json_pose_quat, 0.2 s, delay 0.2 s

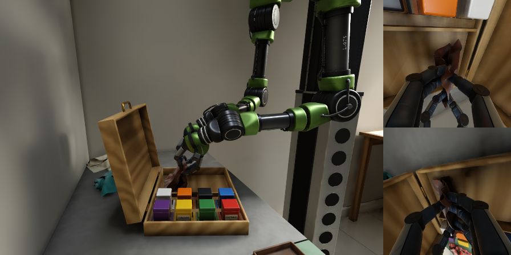R 494 73 96, 39 16 -91, -91 19 -36, 0, tips 0 -7 144, 12 8 146, -12 6 146. L 500 152 95, 36 -28 -89, 92 -9 39, 0, tips 0 6 144, 12 -7 146, -12 -8 146. Base. Camera 530 827 399, -8 -97 -22, -100 9 0
{"right": {"position": [0.494, 0.073, 0.096], "rotation": [0.206, -0.632, 0.744, -0.066], "gripper": 0.000, "thumb": [0.000, -0.007, 0.144], "index": [0.012, 0.008, 0.146], "middle": [-0.012, 0.006, 0.146]}, "left": {"position": [0.500, 0.152, 0.095], "rotation": [0.227, 0.737, 0.635, 0.046], "gripper": 0.000, "thumb": [0.000, 0.006, 0.144], "index": [0.012, -0.007, 0.146], "middle": [-0.012, -0.008, 0.146]}, "base": [0.000, 0.000, 0.000]}

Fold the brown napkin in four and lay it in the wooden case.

{"right": {"position": [0.466, 0.075, 0.100], "rotation": [0.205, -0.630, 0.746, -0.066], "thumb": [0.000, -0.002, 0.142], "index": [0.012, 0.004, 0.145], "middle": [-0.012, 0.002, 0.144]}, "left": {"position": [0.472, 0.154, 0.101], "thumb": [0.000, 0.002, 0.142], "index": [0.012, -0.004, 0.144], "middle": [-0.012, -0.003, 0.144]}}
